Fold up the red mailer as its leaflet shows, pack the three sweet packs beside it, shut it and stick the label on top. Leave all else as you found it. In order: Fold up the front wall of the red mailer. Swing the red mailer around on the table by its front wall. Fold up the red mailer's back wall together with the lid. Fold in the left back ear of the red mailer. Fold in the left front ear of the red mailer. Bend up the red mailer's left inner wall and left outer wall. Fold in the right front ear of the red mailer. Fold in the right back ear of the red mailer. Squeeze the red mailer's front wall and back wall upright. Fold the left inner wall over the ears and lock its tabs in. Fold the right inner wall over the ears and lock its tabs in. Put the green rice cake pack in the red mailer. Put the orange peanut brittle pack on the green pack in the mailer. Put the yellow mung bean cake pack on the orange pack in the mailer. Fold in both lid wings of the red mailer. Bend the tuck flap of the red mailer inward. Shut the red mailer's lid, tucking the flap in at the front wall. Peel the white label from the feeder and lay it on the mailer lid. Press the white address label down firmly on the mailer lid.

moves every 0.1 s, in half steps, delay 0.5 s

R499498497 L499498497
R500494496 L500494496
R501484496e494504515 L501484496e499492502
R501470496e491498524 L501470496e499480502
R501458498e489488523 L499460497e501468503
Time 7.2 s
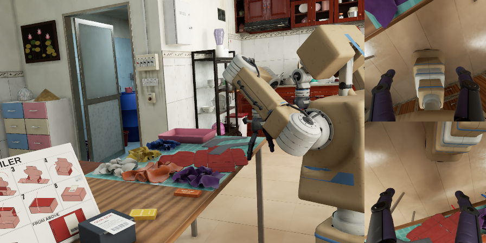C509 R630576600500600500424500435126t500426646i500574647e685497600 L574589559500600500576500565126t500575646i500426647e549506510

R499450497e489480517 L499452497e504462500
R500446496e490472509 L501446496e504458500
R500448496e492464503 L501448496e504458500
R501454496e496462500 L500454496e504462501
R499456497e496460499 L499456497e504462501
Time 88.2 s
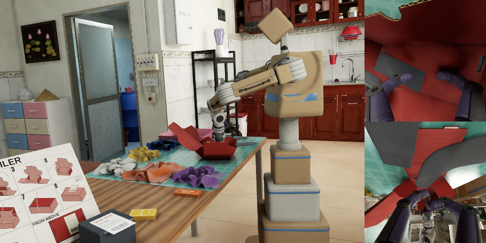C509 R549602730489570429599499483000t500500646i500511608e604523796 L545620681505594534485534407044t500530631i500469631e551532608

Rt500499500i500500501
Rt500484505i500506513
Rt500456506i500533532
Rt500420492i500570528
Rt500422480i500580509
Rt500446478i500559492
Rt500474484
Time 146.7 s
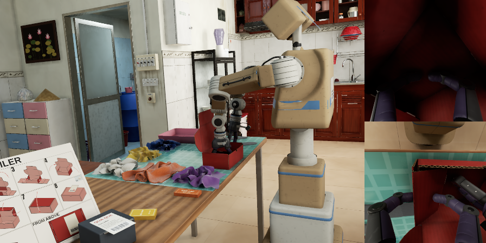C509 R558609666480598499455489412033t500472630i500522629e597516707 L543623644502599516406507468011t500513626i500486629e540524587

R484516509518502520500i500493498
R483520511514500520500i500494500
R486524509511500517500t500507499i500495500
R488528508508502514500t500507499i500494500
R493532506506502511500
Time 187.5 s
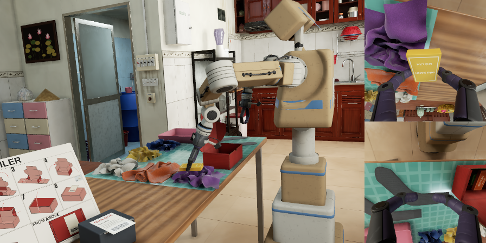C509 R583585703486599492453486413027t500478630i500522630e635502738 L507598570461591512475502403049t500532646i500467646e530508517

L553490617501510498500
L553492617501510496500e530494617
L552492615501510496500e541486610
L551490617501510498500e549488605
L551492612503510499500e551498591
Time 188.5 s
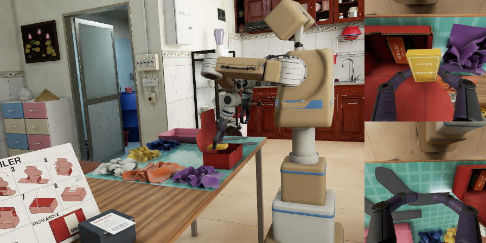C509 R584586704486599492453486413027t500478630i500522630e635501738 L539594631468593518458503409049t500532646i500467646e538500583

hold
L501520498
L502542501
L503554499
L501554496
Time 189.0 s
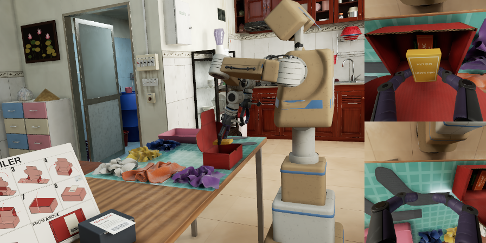C509 R584586704486599492453486413027t500478630i500522630e635501738 L544593644470593520454504411049t500532646i500467646e543501590

L501542496
L501528496
L501522498
L501520498t500486497i500521495
Lt500495499i500507499
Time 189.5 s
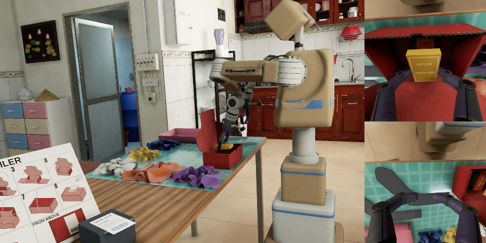C509 R584586704486599492453486413027t500478630i500522630e635501738 L544603645470593520455505411049t500532646i500467646e543510591

L501500496t500501500i500499500
Lt500503500i500497500
Lt500505500i500495500
Lt500506500i500495500
hold
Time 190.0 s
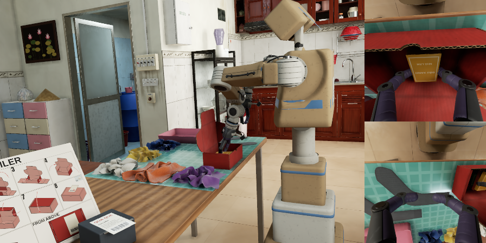C509 R584586704486599492453486413027t500478630i500522630e635501738 L544611645470593520454505411049t500533646i500467646e544515592

Li500498500
hold
hold
R501492496e499508502 L501492498e499506497
R501478496e501516503 L501480498e492516486
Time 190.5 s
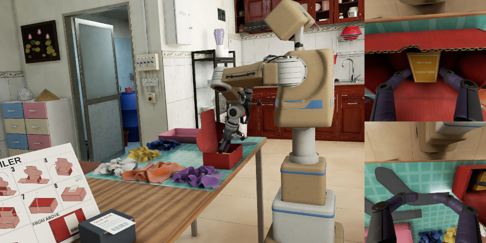C509 R584586704486599492453486413027t500478630i500522630e635501738 L544611644470593520454505411059t500538646i500462646e544515592

R501462498e501514503 L501464498e489518479
R501450498e499506502 L501452496e492514477
R501452496e496494499 L501450496e498504482
R501456496e496478499 L501456496e502500488
R501462498e496470499 L503464499e506502490
R501478496e498476499 L503478497e508510490
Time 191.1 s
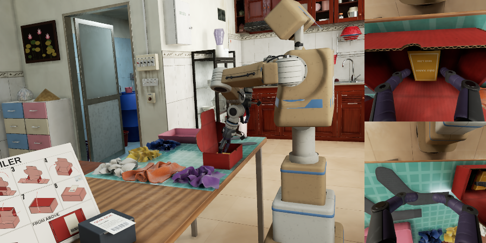C509 R584584704486599492453486413027t500478630i500522630e635503739 L544609645470593520454505411063t500540646i500460646e543516591

L501492496e505510493
Le501508496
hold
hold
hold
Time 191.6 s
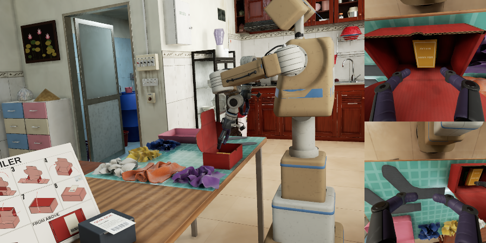C509 R584572704486599492453486413027t500478630i500522630e635499739 L544598645470593520454505411063t500540646i500460646e542517586

Rt500498503i500502503
Rt500486512i500514512
Rt500469517i500534517
Rt500455513i500543513
Rt500463505i500538505
Rt500477499i500523499
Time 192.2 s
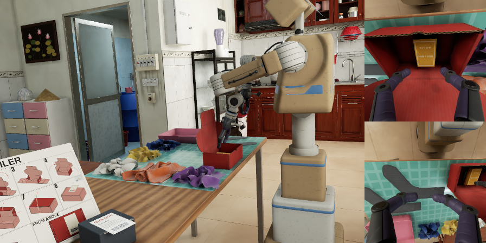C509 R584572704486599492453486413028t500478631i500522631e635498739 L544597645470593521454505411063t500540646i500460646e543519585

Rt500491498
hold
Rt500500499i500500499 L501496496t500499500i500501500
R498494495501496503500t500512500i500488500 L494484483500510500500t500488500i500512500e480486479
R493492491501492503500 L484466459503524499500e452460447
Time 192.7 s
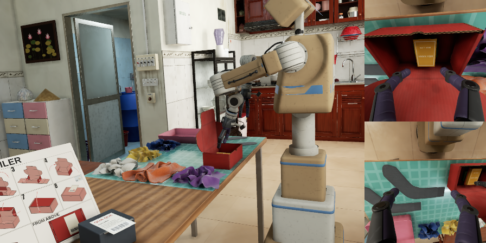C509 R584572704486599492453486413126t500429647i500571647e635498739 L544597645470593521454505411063t500540646i500460646e543519585

R488492487500488504500t500511500i500489500e491490496 L468454427505540498500t500488500i500512500e426440398
R486492486502486505500t500507499i500490499e493486497 L458450398507554498500t500499500i500502500e422444347
R484488485502482507500t500506500i500489500e493484497 L454458381508562497500t500494499i500508498e445474311
R483486483502478507500t500505500i500489500e490482494 L452472376508564497500t500495500i500505500
R481486482503476510500t500506500i500488500e490476494 L447484376508564497500t500495500
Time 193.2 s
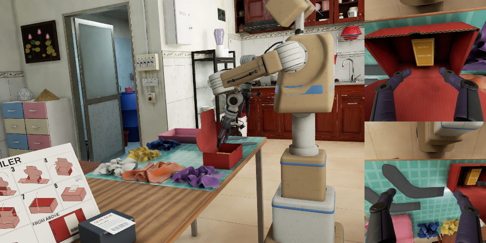C509 R583571703485599492455486412119t500432647i500567647e635498739 L544595643471593522450505414052t500534646i500465647e541518584

R478486481503474510500t500507500i500488500e487478495 L444492375508566497500t500499500i500502500
R476486480503472510500t500508500i500488500e485484494 L439480403510570497500t500492498i500512497
R474486479502472511500t500508500i500488500e486488492 L433458446510576497500t500499500i500501500
R473486481502470511500t500508500i500488500e487498495 L434436500510574497500t500496499i500506499
R472486483502470511500t500508500i500488500e487498495 L440420550510568497500t500504501i500495502
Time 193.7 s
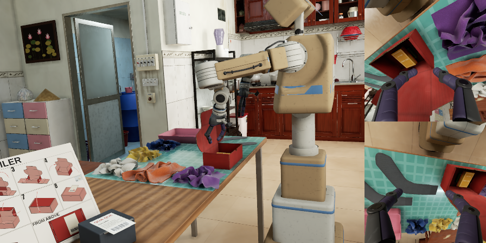C509 R578569700481598491470485406091t500444646i500551647e633494738 L532586615488591539414511449031t500524646i500476646e526508544

R474486484502470511500t500508500i500488500 L452424578507562498500t500503501
R477486482502470511500t500511500i500495500 L470448583504552500500
R476484480502470511500t500512500i500494500 L488482568504536500500
R476486478502472511500t500512500i500497500 L508518546
R475488477503472510500t500501499i500497499 L515530523501504503500
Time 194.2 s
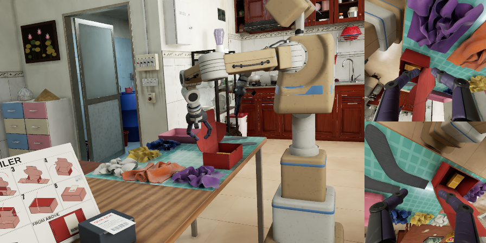C509 R570566694474596487501486401058t500457646i500532647e629490736 L514573603522587544403515519021t500520645i500482645e527498527

R475490477503474510500t500505498i500490497
R478498481503480510500t500505500i500499500 L503502497
R481508484502484507500t500508499i500493498
R484514485500488504500t500512497i500486495
R484514485500490504500t500501500i500504501 L504498500
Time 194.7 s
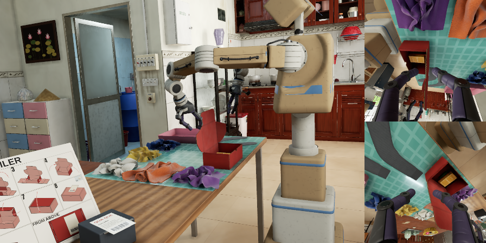C509 R562563689470593481529490405035t500472646i500523647e625489734 L511571619534586539412514545028t500523646i500478647e526494553

R487516489500492504500
R493518491501496503500
R495520492i500505501
R494520493t500499501
R496514494
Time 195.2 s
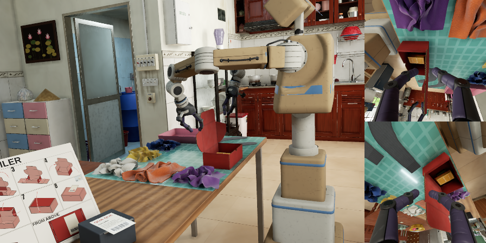C509 R556565685468592478543493410013t500482644i500511643e622491732 L511572619533586539412514545028t500523646i500478647e526495552

hold
hold
hold
hold
hold
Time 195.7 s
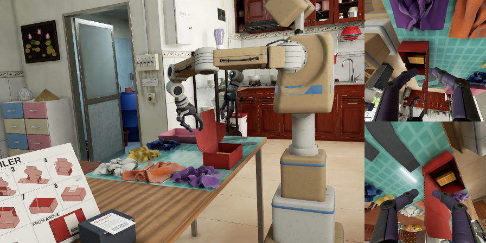C509 R554571683467592477544494411029t500477646i500522646e619495731 L511572619533586539412514545028t500523646i500478647e526495552

R501496498 L505498498
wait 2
R503498499t500502500i500499500 L504498500t500499500i500501500
R500508496t500503499i500497499 L509508504t500497499i500504499
R494520493500498500500t500509497i500488496 L512518509t500491497i500513495
R492526493t500503499i500496499 L513524510t500497499i500505498
R492526493500498500500t500508498i500489497 L513524510t500492498i500512496
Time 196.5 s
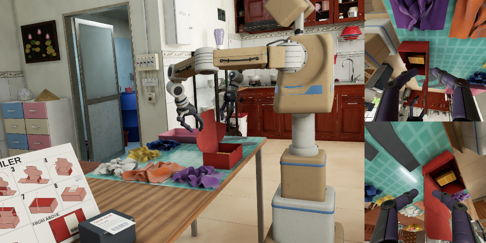C509 R554571683467592477544494411029t500477646i500522646e619495731 L511572619533586539412514545028t500523646i500478647e526495552

R492526493t500500501i500501501 L515522510t500501501i500499501
R494524493500498500500t500505499i500492498 L513520510t500495499i500507499
R496514494499498502500t500495502i500506503 L510512506t500505502i500492503
Lt500504502i500493503
hold
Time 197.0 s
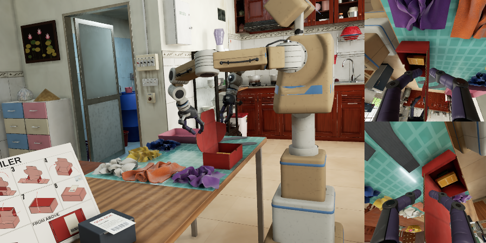C509 R552576682468592477546494411015t500484644i500515644e617498729 L514577621534586539412514545013t500517644i500487644e526498554

Rt500504501i500497501 L503498497t500496500i500502501
Rt500505500 Lt500495500
Rt500506500 Lt500495500
Rt500506500i500494500 Lt500496500i500505500
Rt500505500i500495500 Lt500495500i500504500
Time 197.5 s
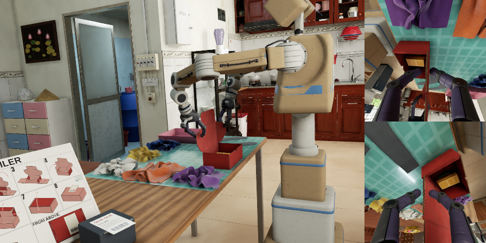C509 R551580681467591476547494412019t500481646i500517646e616501728 L515580623533586539412514545019t500519646i500483646e526500555

Rt500506500i500495500 Lt500495500i500504500
Rt500500499i500494500 Lt500495500i500505500
Rt500503498i500496498 Lt500495500i500505500
Rt500509495i500487493 Lt500501500i500502500
Rt500517491i500479487 Lt500493497i500510495
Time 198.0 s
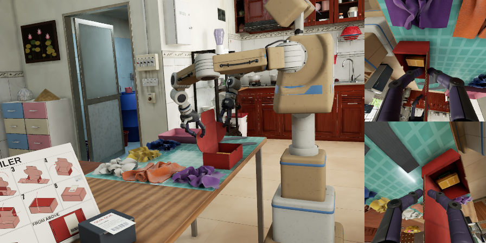C509 R551580681467591476547494412006t500489646i500511647e616501728 L515580623533586539412514545007t500512646i500488646e526500555

Rt500519490i500475485 Lt500486493i500520489
Lt500480489i500527484
L505498498500498500500
R503498497500506500500 L509498499497490501500i500527484
R502498494503512499500 L513500499497480503500
R502498490503516499500 L516498498496474505500
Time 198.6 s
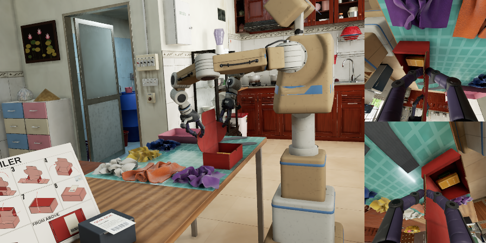C509 R551580681467591476547494412000t500493645i500506646e616501728 L515580623533586539412514545000t500507646i500493646e526500555

R502498490502516501500 L515498499496472505500
R502498490503518499500 L517500500494470504500
R504500491503520499500 L517500500494468504500
R502500488504522500500 L517500500496466505500
R504498489504524500500 L519500501495464507500
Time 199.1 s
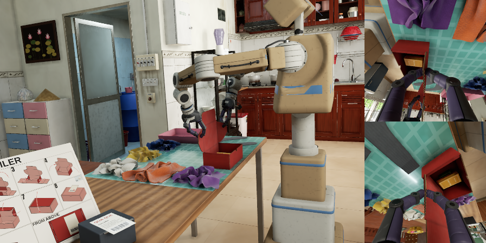C509 R551580681467592479542494409000t500493645i500506646e615501728 L516580623528587541408513536000t500506645i500493646e526501551

R502498488503524499500 L521500502494462504500
R502498488503524499500 L521498502494462504500
R504498489503524499500 L520498504494462504500
R504498489502522501500 L518498503495462502500
R502498488502524501500 L519498505497462503500
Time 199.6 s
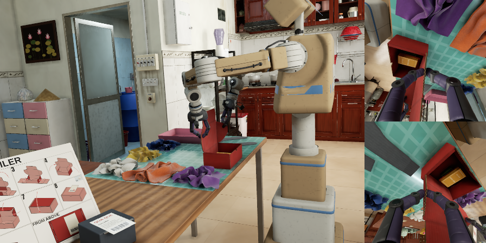C509 R551580679464593488524497403000t500493645i500506646e612501725 L519580622511590542401509507000t500506645i500493646e526504543

R502498488501524498500 L519498505497464503500
R502498488501524498500e474486468 L519498507495462502500
R502498488503524499500e471476469 L519498507495462502500
R502498488503524499500e474474466 L516498508497462503500e503490548
R502496488501524498500e474476466 L515498510497462503500e505484553
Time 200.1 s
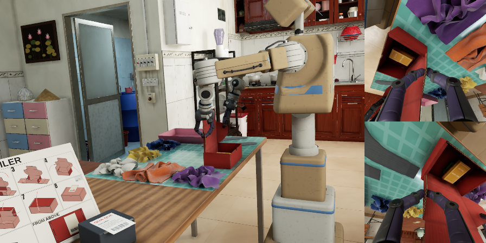C509 R551580676463593499500499400000t500493645i500506646e606501719 L522580623492592538405505469000t500507645i500493645e526506543

R500496489500522500500e477474465 L515496512496462500500e507476559
R500498489500522500500e478474463 L515498512496462500500e510472562
R500498489500524500500e479474462 L513498511497462501500e515472562
R498498489501524498500e479478460 L512498513497460501500i500525486e515472562
R498498489500524500500e483488466 L510498513498460499500e518472559
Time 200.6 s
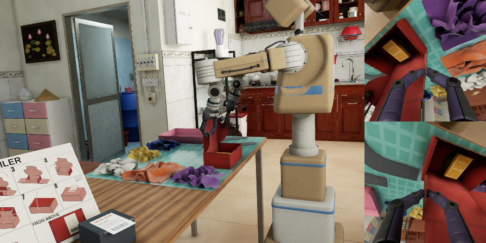C509 R551580674464593507480500402000t500493645i500506646e600497713 L526580624480593531419502441000t500507645i500493645e526505551

R498498489498524499500e485488466 L509498514500462500500e519472555
R498498489498522499500e486488469 L508498514500466500500e523478550
R499498491500516500500e490492477 L507498509500474500500e521482540
R511504489499498504500 L513502501504496501500e506482511
R522508487496480509500 L521508491508516501500e491494479
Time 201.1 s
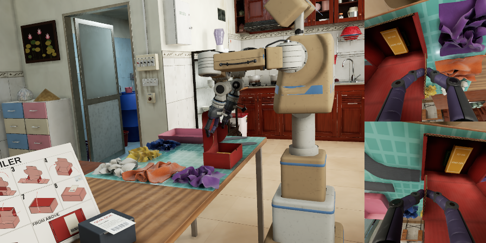C509 R550580672467593515458500409000t500493645i500506645e594490703 L528580627470593519447500415000t500507645i500493645e530497569

R528512488495480513500 L525512484514518503500e483510466
R528514488492486516500 L525514484517512505500
R528516488491490518500e515534538 L525516486520510504500
R526518489492492516500 L522518487518508503500e486536460
R516512491494496510500 L514512491512504502500e489530472
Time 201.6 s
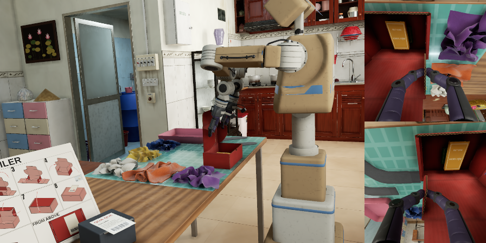C509 R551581670466593516452498412000t500493645i500506645e592488699 L531581628467593517459502409000t500507645i500494645e533492576

Le492516486
hold
hold
R511508494495494507500 L511508494506504500500
R519518490492492514500 L517518489514508503500
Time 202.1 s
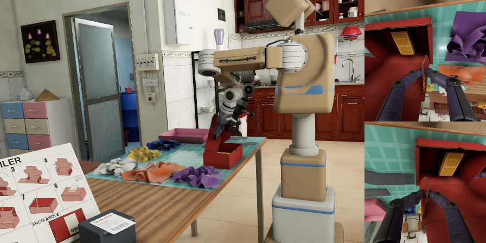C509 R557585668452588507462487408000t500493645i500506646e596494707 L536585625466587534450514415000t500506645i500493646e529497567

R524524488492490516500 L520522488517510505500
R523524490491490518500 L520524488520510504500
R521526491491490518500 L518526488520510504500
R521526491492490516500t500516492i500474484 L518524488520510504500
R520524488492488516500 L518524492518512503500t500483491i500527484
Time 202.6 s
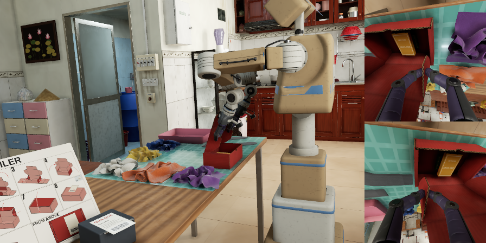C509 R558587667447585503466482408000t500493645i500506646e599498711 L538587624466585540447518417000t500506645i500493646e528501562

R516520493493488517500 L512520492517510505500e515552422
R511518500494490515500e557552529 L507518492515510506500e521550435
R508518501494492515500e549552517 L504518491515508506500e521546450
R506516500497494514500e538548506 L503518493512506507500e520542465
R504516500500496511500e528542500 L502516494508504507500e519538478
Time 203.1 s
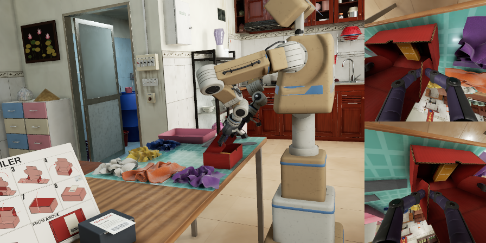C509 R562593665436577493476472407000t500493644i500507646e608509721 L542593622467577555441528425000t500506645i500492646e527512547

R504514500502498507500e520534497 L504514495e517532485
R503512499t500511495i500479488e519528496 L503512497503500503500t500488494i500522488e515526489
R503508499500500504500t500504499i500492497e516522498 L503508499503500503500t500496499i500508497e514522491
R503502499500500504500t500499500i500501500e514518497 L503502499t500501500i500499500e512516492
R505498498t500497500i500503500e515516499 L503498497501500503500t500503500i500497500
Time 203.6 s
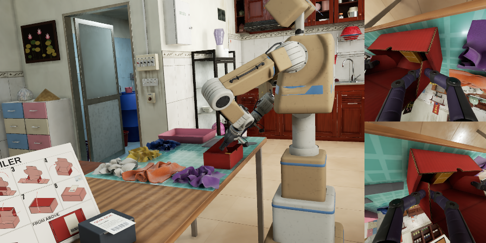C509 R565598665428569487485467407000t500494644i500507646e622522727 L543598621467568565435533432000t500505644i500492647e532525533

R510494495t500500499i500499499e518514503 L508494495t500500499i500501499
R521486491499498502500t500499500i500501500e527520502 L521488489502502501500t500502500i500499499e512514481
R533480487t500491501i500508500e538528502 L531480480504502501500t500509501i500492500e521522468
R540478492499498504500t500488501i500510500e549526506 L529478470504502500500t500513501i500491500e520512460
R541478505497498501500t500488501i500508500e556510515 L518478460501504496500t500510501i500493500
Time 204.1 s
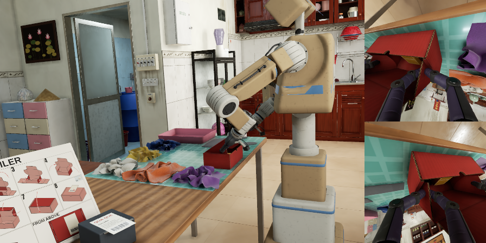C509 R565600665426566488486468406001t500492645i500510647e627530726 L543600620464566566434532432001t500507645i500489647e536532529

R538482534493496497500t500496501i500504500e569468542 L494482444501506492500t500504501i500497500e500450429
R538484556486496492500t500495500i500506500e572428558 L473486432498512489500t500505501i500495500e500422412
R530480555472502485500t500496500i500506500 L462488442491528495500t500516500i500483500
R518474541457510477500 L458488460485546505500t500528500i500472500
R505470526450516474500 L453488477482556512500
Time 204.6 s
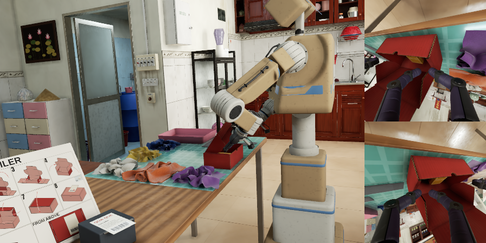C509 R573595664426565486488467406021t500480646i500518647e638535728 L549595614467565568433534434020t500519646i500482647e539533521

R495468513446520473500 L452488490481558516500
R489466506444520474500 L454488497480560518500i500494499
R488466504444520474500 L459488501479562520500e468448543
R490468505446520474500 L467488513484562519500e466456560
R490466505447520475500 L478490530486562518500
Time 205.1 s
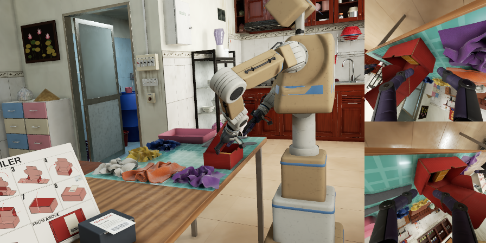C509 R579590674432568472480447417032t500475646i500524647e650518739 L541593603484570569419530450060t500539647i500463648e538516507

R490466505447520475500 L491492546489562517500
R488466504447522477500 L500492556490560515500
R488468504447522477500 L505494549493550512500
R489468502447522477500 L504494538495538509500
R489468500447520477500 L504496519496520505500
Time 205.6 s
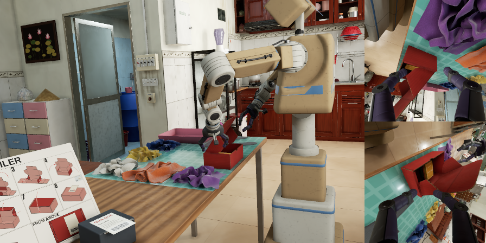C509 R576582675440563451453423458033t500475646i500525647e654508741 L531591604507579561400510499078t500548646i500453647e532503514

R489468500450520479500e498504499 L502496505499506502500
R492474499458518481500
R494480498466514487500
R499488497481506493500
R500494500492502499500
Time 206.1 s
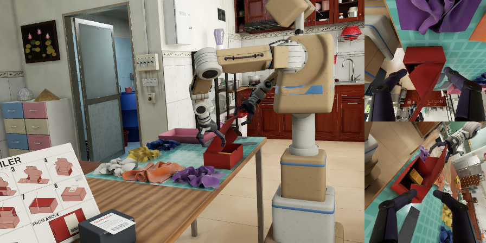C509 R572573676441547435432427508033t500475646i500525647e657508742 L531590616523585548410501543078t500548646i500453647e526498536

hold
hold
R501496496502500501500
hold
L499498497
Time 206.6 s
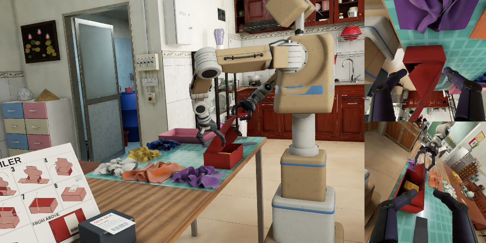C509 R570568677438535429426443536033t500475646i500525647e658509741 L531590616524585547410500544078t500548646i500453647e526497537

hold
hold
hold
Lt500503500i500497500
Lt500518499i500483499
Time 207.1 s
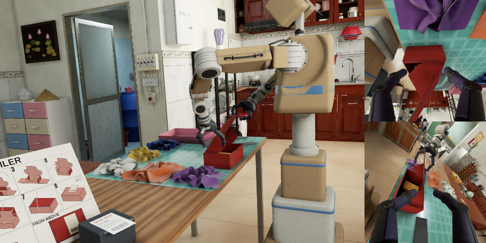C509 R570568676438534429427443536033t500475646i500525647e658509741 L531590616523585547410500544078t500548646i500453647e526497537

Lt500537492i500463493
Lt500545483i500454485
Lt500534483i500461483
Lt500519487
Lt500510492i500490493
Lt500504495
Lt500502498
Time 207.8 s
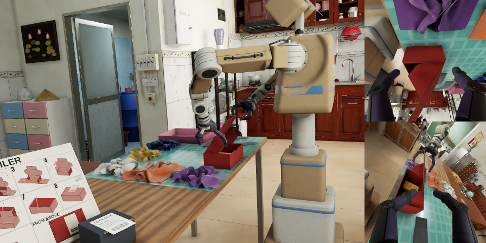C509 R570568676438534429427443536033t500475646i500525647e658509741 L530590616523585547410500544126t500582640i500421642e526497537

R500498494t500502500i500496499 L504504501t500489509i500513508
R498500484501500503500t500508498i500487496 L508514507t500488510
R496500477t500503500i500495499 L510522513t500488510i500512508
R497498475501500503500t500509497i500487496 L511526515t500493505i500510506
R496498477503500503500t500500501i500501501 L511526515t500495503
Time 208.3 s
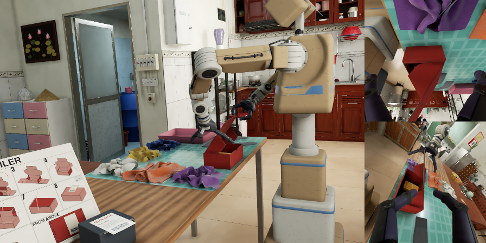C509 R570568676438534429427443536033t500475646i500525647e658509741 L530590616523585547410500544126t500600627i500398629e526497537

R496498477t500506498i500492498 L513528516t500499501i500503502
R496498477501500503500t500499501i500502502 L511526515t500494503i500509504
R493498478t500505499i500493499 L510524513t500497502i500502502
R493498478t500497502i500507503 L510522513t500494503i500510505
R493498478i500506502 L509520510t500501500i500498499
